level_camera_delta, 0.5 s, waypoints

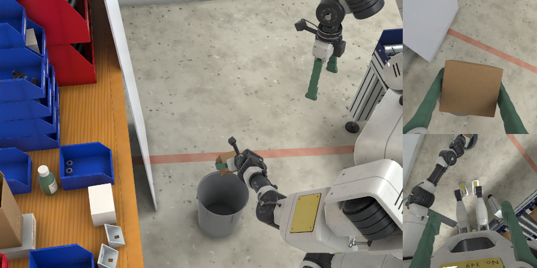R 414 1004 991, 13 99 -9, 57 0 82, 124. L 222 1688 1165, -21 82 53, 93 0 37, 86. Camera 2189, 5 79 61, 100 -6 0

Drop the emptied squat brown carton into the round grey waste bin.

R500500500 L500499499500500500537
